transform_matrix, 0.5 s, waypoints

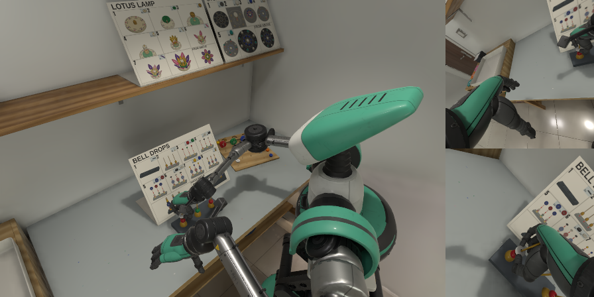R 557 25 65, 1 1 -100, 97 -22 1, 9, tips 17 30 106, 18 63 108, 6 45 63, -10 43 56, -22 42 50. L 415 299 231, -1 0 -100, -100 0 1, 96, tips 15 12 123, 21 -106 124, 4 -106 125, -13 -107 122, -28 -104 102. Base. Camera 180 654 883, 26 -78 -56, -95 -31 0
right matrix: 0.223 0.975 0.013 0.557 0.975 -0.223 0.006 0.025 0.009 0.011 -1.000 0.065; gripper: 0.009; thumb: 0.017 0.030 0.106; index: 0.018 0.063 0.108; middle: 0.006 0.045 0.063; ring: -0.010 0.043 0.056; little: -0.022 0.042 0.050
left matrix: -0.001 -1.000 -0.007 0.415 -1.000 0.001 0.004 0.299 -0.004 0.007 -1.000 0.231; gripper: 0.096; thumb: 0.015 0.012 0.123; index: 0.021 -0.106 0.124; middle: 0.004 -0.106 0.125; ring: -0.013 -0.107 0.122; little: -0.028 -0.104 0.102
base: 0.000 0.000 0.000

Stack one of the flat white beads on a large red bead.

right matrix: 0.223 0.975 0.013 0.557 0.975 -0.223 0.007 0.024 0.009 0.012 -1.000 0.065; gripper: 0.014; thumb: 0.017 0.026 0.108; index: 0.018 0.066 0.108; middle: 0.007 0.045 0.063; ring: -0.011 0.042 0.056
